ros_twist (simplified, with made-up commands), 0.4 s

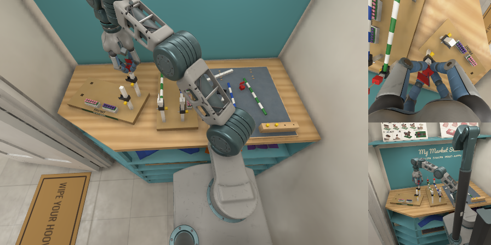R 553 365 208, 0 0 -100, 35 94 0, 18, tips 0 -20 157, 15 0 157, 0 17 158, -22 0 156. Base. Camera 7 160 674, 50 -3 -87, -5 -100 0

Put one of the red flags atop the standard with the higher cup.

twist: {linear: {x: -0.013, y: -0.008, z: -0.020}, angular: {x: 0.00, y: 0.00, z: -0.06}}
gripper: {position: 0.003}
thumb: {thumb_x: 0.000, thumb_y: 0.000, thumb_z: 0.000}
index: {index_x: 0.000, index_y: 0.000, index_z: 0.000}
middle: {middle_x: 0.000, middle_y: 0.000, middle_z: 0.000}
ring: {ring_x: 0.000, ring_y: 0.000, ring_z: 0.000}
cmd_vel: {linear: {x: 0.000, y: 0.000}, angular: {z: 0.000}}
